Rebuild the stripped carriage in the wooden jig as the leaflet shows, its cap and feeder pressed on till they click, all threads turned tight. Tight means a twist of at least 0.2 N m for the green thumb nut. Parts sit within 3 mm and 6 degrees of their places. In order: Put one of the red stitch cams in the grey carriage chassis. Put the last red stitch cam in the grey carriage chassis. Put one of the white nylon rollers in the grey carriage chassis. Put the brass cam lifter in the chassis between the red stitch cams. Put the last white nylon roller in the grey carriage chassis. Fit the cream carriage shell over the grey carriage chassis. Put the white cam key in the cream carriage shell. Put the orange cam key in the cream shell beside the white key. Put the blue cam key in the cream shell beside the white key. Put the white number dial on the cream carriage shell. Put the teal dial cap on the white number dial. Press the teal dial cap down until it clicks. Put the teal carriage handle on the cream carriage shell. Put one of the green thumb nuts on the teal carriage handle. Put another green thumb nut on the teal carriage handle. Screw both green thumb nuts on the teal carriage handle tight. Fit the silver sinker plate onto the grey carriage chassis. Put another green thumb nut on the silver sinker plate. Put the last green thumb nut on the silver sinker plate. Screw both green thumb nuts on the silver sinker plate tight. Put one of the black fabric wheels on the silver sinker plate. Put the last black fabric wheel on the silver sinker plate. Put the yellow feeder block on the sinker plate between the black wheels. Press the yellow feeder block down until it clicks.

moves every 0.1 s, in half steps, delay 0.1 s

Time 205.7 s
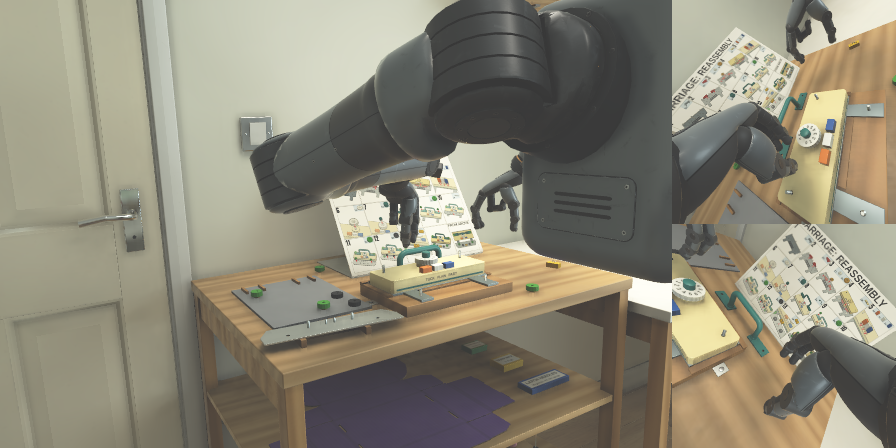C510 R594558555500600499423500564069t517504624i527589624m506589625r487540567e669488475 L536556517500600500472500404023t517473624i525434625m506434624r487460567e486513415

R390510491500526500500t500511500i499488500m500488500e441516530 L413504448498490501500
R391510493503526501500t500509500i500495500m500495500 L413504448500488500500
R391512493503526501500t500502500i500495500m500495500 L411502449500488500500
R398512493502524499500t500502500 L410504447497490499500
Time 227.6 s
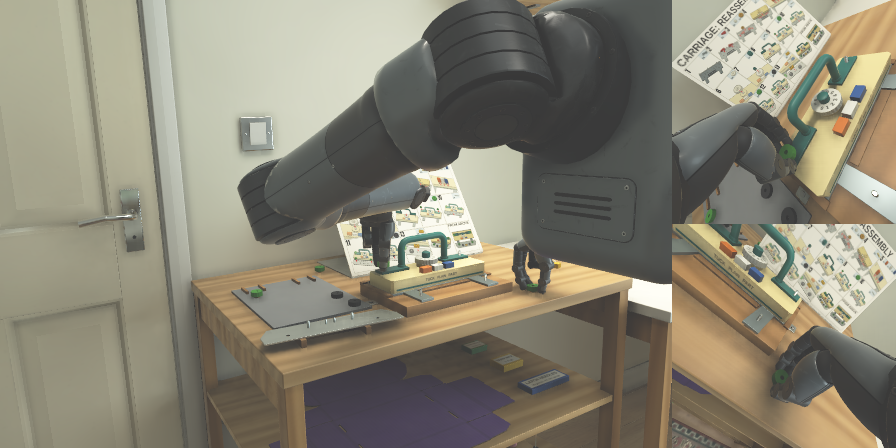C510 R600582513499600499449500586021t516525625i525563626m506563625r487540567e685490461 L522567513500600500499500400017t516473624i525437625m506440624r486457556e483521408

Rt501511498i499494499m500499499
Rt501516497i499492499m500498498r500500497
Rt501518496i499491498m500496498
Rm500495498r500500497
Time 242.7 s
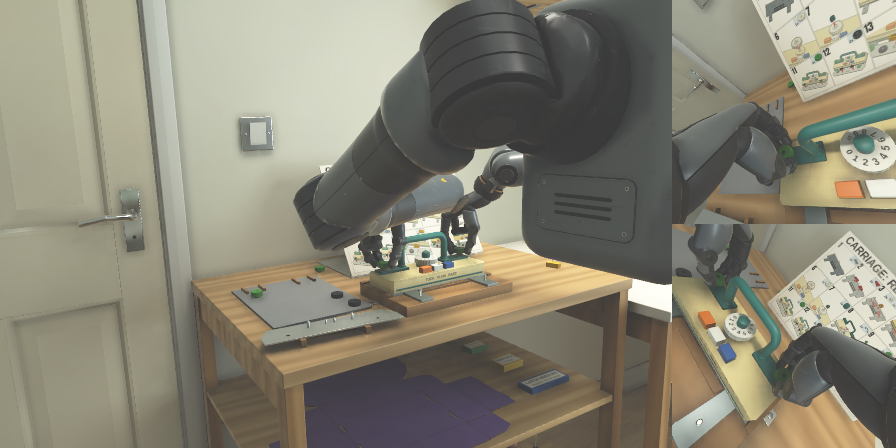C510 R568567537501600499420501560018t516530623i525564625m506564624r487540565e663515474 L523568513500600500577500436017t518471623i525437624m506436624r487460563e497526416

R496500502502610499500r500500497 L496502497499610498500t502476491i499509497m500511495r500500497e433470460
R496500502502608499500t504523492m500488495r500500497 L495502498499608498500t502474490i499510497m500513495
R498500501504602498500t503519494i499488497m500490497e417528513 L495500498500602500500t502478492i499508497m500511495
R498500501504572498500t501508498i500495499m500496499r500500501 L494500501502570499500t500491497i500503499m500505498r500500501
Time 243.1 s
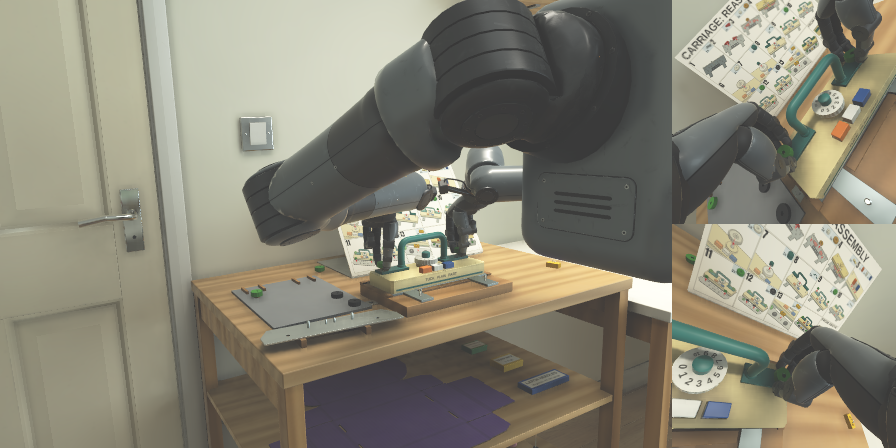C510 R568567538499600499498501600017t516530623i525564625m506563624r487540561e652525474 L523567513500600499498499400016t518470623i525438623m506436624r487460559e483520408

Rt499500500i500501500m500501500e473496509 Lt500501500i500499500m500499500
R500500500499476498500t500499500 L497500504500476500500t499501500
R500500500497430499500i500502499m500501499 L499502503500432500500
R502502499498406501500t500499500i500502500m500502500 L501502502502406499500
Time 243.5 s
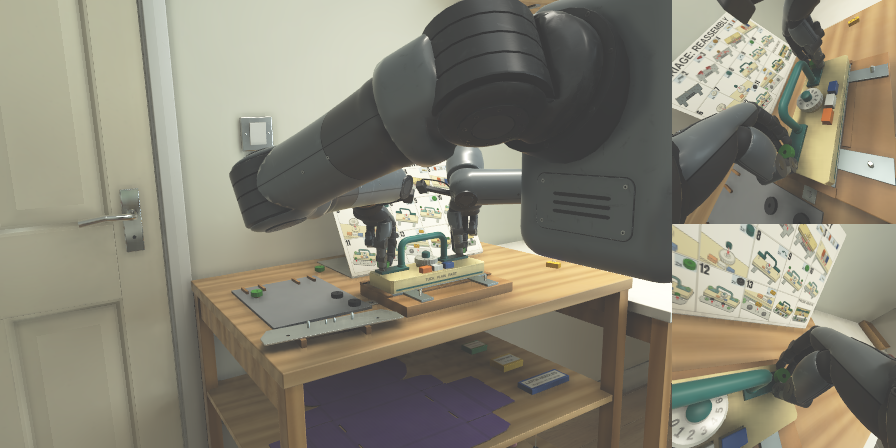C510 R568567538500600500527500596020t515528623i525565625m506565625r487540561e646526475 L523567513500600500470500405020t519472623i525436624m506435624r487460560e481518408

R502502499498396501500m500502500e577456492 L501502502502398499500e542528526
R502502499498394501500t500499499i500501500 L501502502503396501500
R502502499499396503500 L500502504503396501500
R502502499499400503500t501500500r500500502e523440511 L500502504503400501500t501498500e578504552
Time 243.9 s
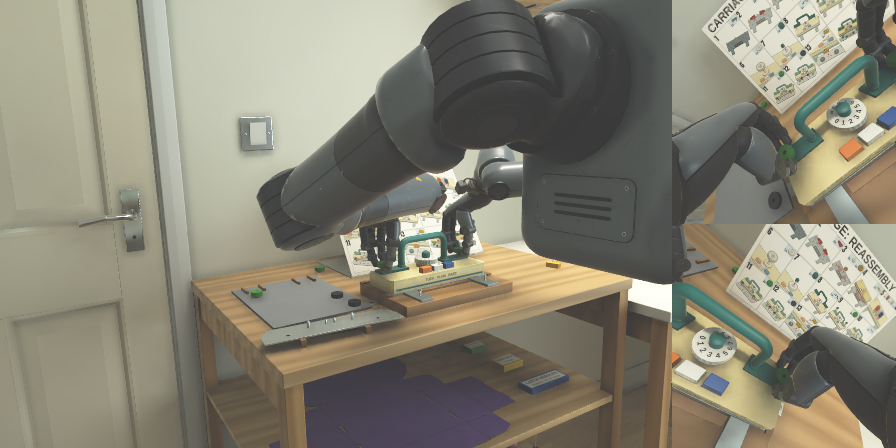C510 R568567537501600499449501586024t515527623i525567625m506567625r487540562e660518474 L523567513501600500547499412021t517473623i525436624m506435624r487460560e490524412

R501502502499408503500 L501502502501408502500t501497500
R501500502499418503500t501501501i500497500m500497500r500500505 L500502500500418500500t500500501i500497501m500501501r500500507
R498500501499446503500t501504500i500495500m500495500 L500502500500446500500t500501500m500503501
R497500499498482501500t501504500m500495500 L500502500498482501500m500504501
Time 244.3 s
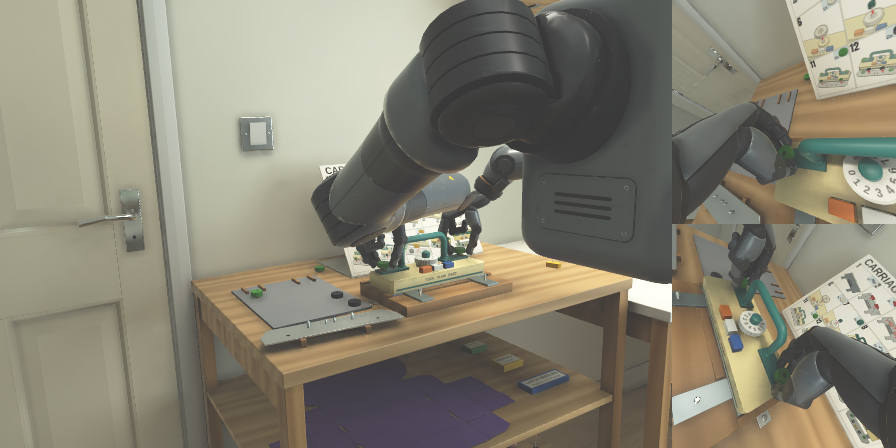C510 R568567537501600500409501541024t516527623i525567625m506567625r487540564e661510477 L523568513501600501590500456021t517473623i525436624m506435624r487460560e507525422

R499502498499530498500t501505499i500498499m500498499e511512490 L500502500498532501500t501488497i500504499m500504498r500499500
R498502496500568500500t502517495i499493498m500494497r500500498e517546476 L502502499498570501500t502478494i499509498m500507496r500500497e429500466
R496502497500590500500t503527490i499488495m500489494r500500497e504574469 L503502496498592501500t501482495i499507498
R497502499502604499500t503528489i499486495m500486493r500500497 L499502498498604501500t501482494i500506498m500509496r500500497
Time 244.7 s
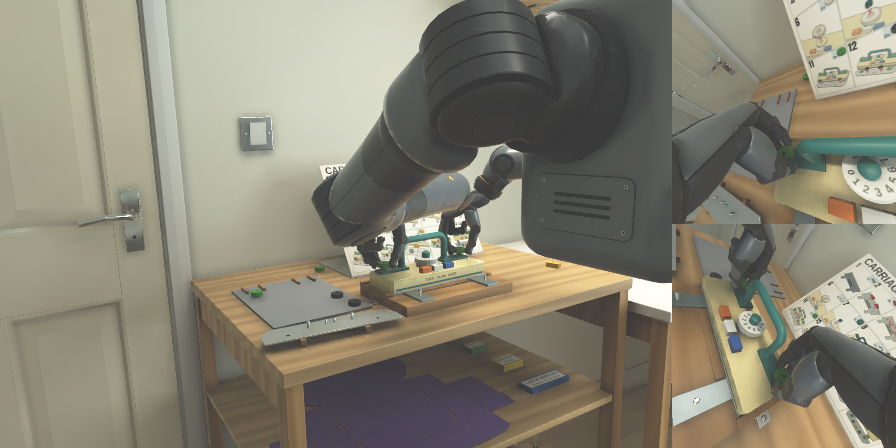C510 R568567537501600499412501548019t516529623i525564625m506565625r487540567e662514475 L523568514500600500585500448018t518471623i525437624m506436624r487459565e503525420

R496500502502610499500i499486495m500485493r500500497 L496502497499608498500t501480493i499507497m500511495r500500497
R496500502504610500500t504527489i499485495r500500497 L496502497499608498500t501477492i499508497m500512495r500500497e428472456
R499498503504608500500t505528489m500484493r500500497 L496500497499608498500t501474490i499510497m500513494r500500497
R499498503502606499500t505527490i499486496m500485494r500500497 L495500498500606500500t501473490i499511497m500514494r500500497
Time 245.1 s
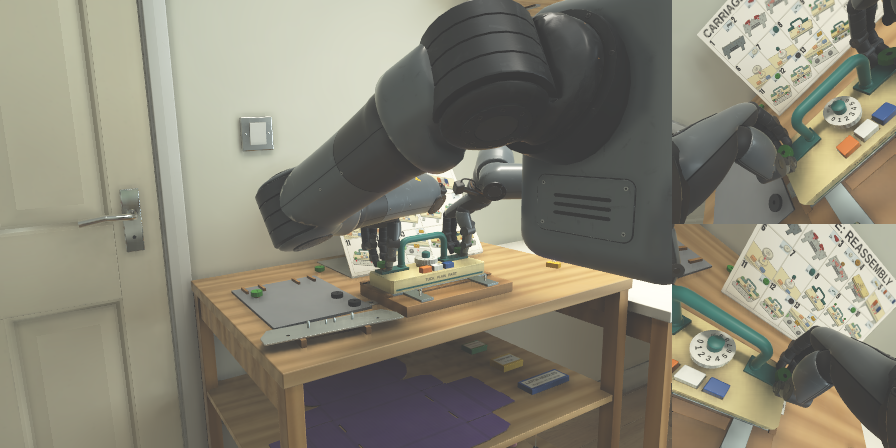C510 R568567537500600499472501596017t515531623i525563624m506565624r487540562e655527472 L523567513500600499524499403016t518470623i525438623m506436624r487460561e486523410

R501498502502582499500t504526490r500500497e429510514 L494498501502580499500
R500498500502542499500t504525491i499487496m500487495 L495498503502540499500r500499498
Rt504523492i499488496r500501498
Rt503516495i499491497m500490496r500501498 Lt501475491i499509497m500512495r500499499
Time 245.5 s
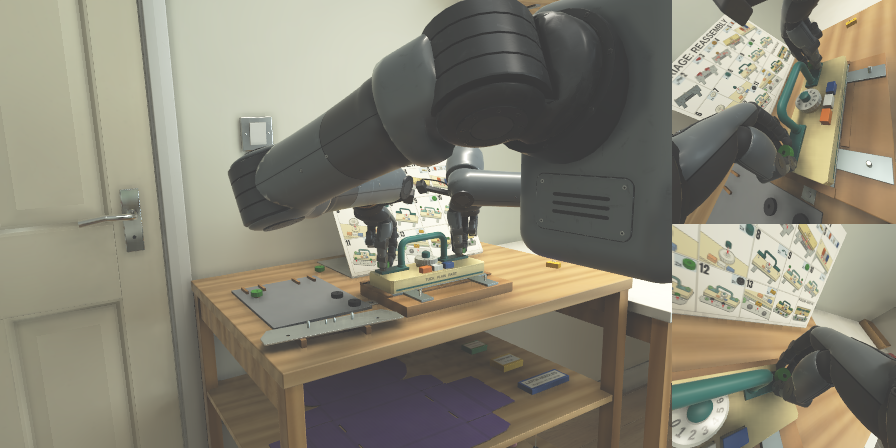C510 R568567538499600500527500596017t516531623i525564625m506565625r487541559e643531473 L523567513500600500469500405016t518470623i525438624m506436624r487460558e480516408

Rt502514496i499492498m500491497 Lt500477491i499508497r500499499
Rt502515496r500501499 Lt500479492m500510495r500499499
Rt501508498i500496499m500496498 Lt500489497i500504499m500505498
R500500500499502498500t500501500i500500499m500500499r500500501 L495500503500502500500t500500501i500501500m500501500r500501501
R500500500499478498500t500499500i500501500m500501500r500499501 L496500502500478500500t500501500i500499500m500499500r500501501
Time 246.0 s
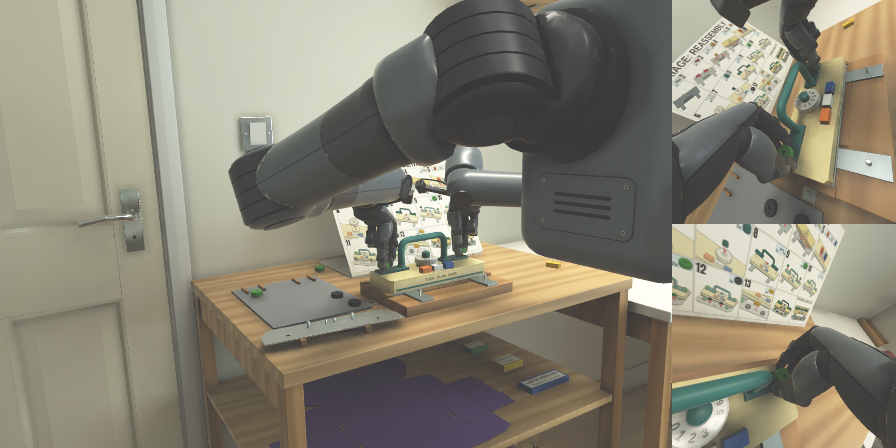C510 R568567538499600500529500596018t516530623i525564625m506565625r487542557e642531473 L523567513500600500467500406017t518470623i525438624m506436624r486458556e480516408

R500500500500438500500t500499500i500501500m500501500 L496502502500438500500t500501500i500498500m500498500
R501502497500408500500t500499499i500502500m500502500 L498504501500410500500
R501504497498396501500e580458495 L501502502502398499500m500499500
R502504499498392501500 L504502503503392501500
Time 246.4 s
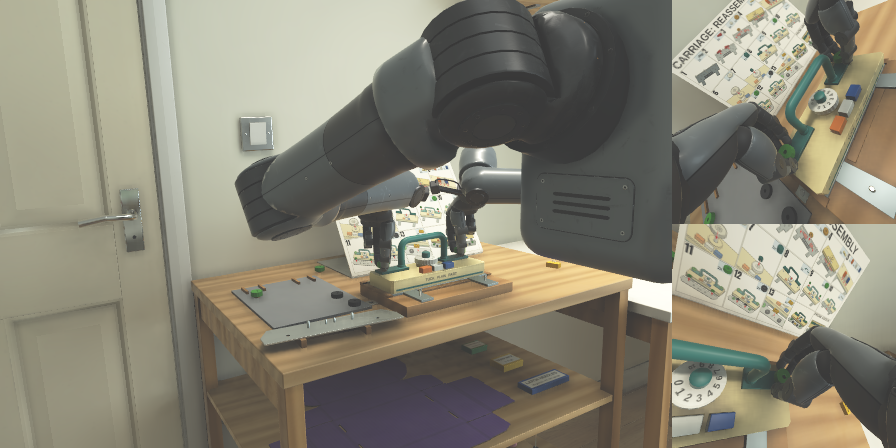C510 R568567538501600500490500600022t517527623i525566625m506567625r487541558e651528472 L523567513500600499505499400022t518473624i525435624m506434624r487459557e483521408

R502502499499392503500 L500502504503392501500t500500499e570514550
R502502499497396504500 L499502503501396502500
R501502502497404504500t500499501m500499500r500499503 L501502502501402502500
R501500502499414503500t500501501i500497500m500497500r500499509e489460523 L501502502501414502500t499500500i500500501m500502500r500501509e581490549
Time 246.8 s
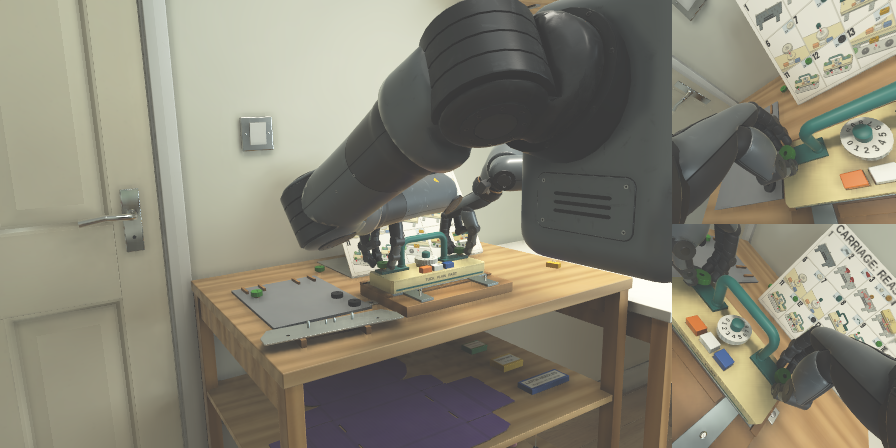C510 R568567537501600500422501563024t516527623i525567625m506568625r487541558e662518473 L522567513501600500575499434023t518474623i525435624m506433624r487459557e498525417

R498500501499444503500t500504501i500495500m500495500 L501502502500444500500i500503500m500505500
Rt500505500m500495500 L502502499500482500500i500503500
R498502496500530500500t501506498i500498499m500498499e508516489 L501502497498532501500t500494499m500502499
R496502497500572500500t502518494i499493497m500494496r500500498e510556470 L501502497498574501500t501484496i500505498m500506497r500500498
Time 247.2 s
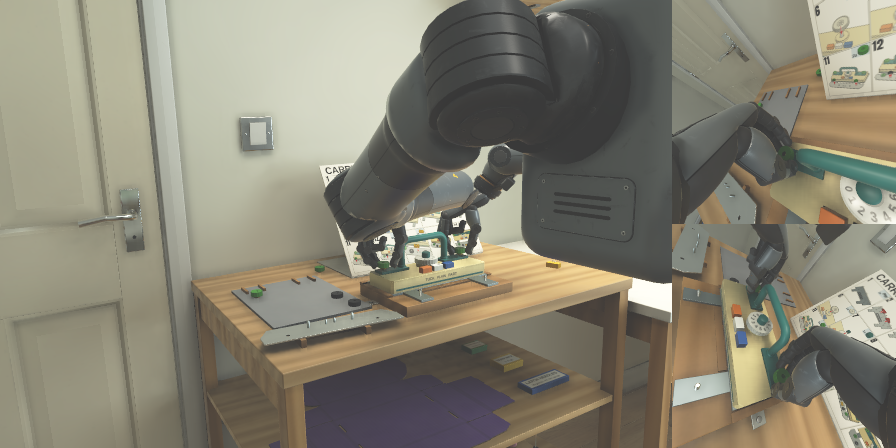C510 R568567538500600500403500526021t516527624i525564625m506564625r487540566e660513476 L523568514500600500596500470021t517475623i525437624m506436625r487460566e509524423

R496502497500596500500t503525491i499489496m500490495r500500497e497572468 L503502496498596501500t502482496i499507498m500507497r500500497
R497502499500606500500t504526490i499488496m500488495r500500497 L501502497498604501500t502481494i499509497m500508496r500500497
R496500500503610501500t505527489i499487495m500487494r500500497 L499502498497608499500t502480493i499511496m500510495r500500497
R496500502504610500500t505527489m500486494r500500497 L499502498497610499500t502477492i499512496m500511495r500500497e431470457
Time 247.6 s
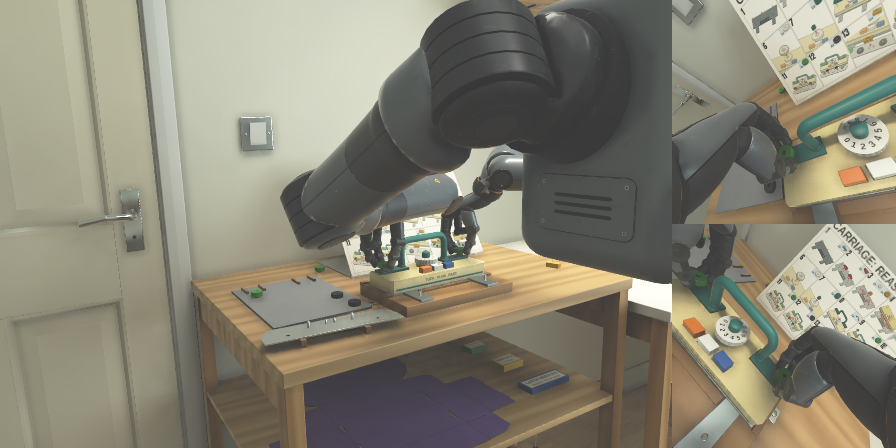C510 R568567537500600498438501579017t515530623i525564624m506564624r487540564e659526470 L523567513499600500559500419017t517471623i525438624m506437624r487460563e493525414

R496500502502608499500r500500497 L498502496499608498500t502474490i499514495m500512495r500500497
R496498502502606499500t505526490i499487496m500487495 L496500497499604498500i499513495
R498498501504580498500t502513497i500494499m500494498 L496500500501578497500t501488497i499506498m500506498
R498498501502538499500t500500499i500501500m500500499r500500502 L496500500502538499500t500501500i500501500m500501500r500500502
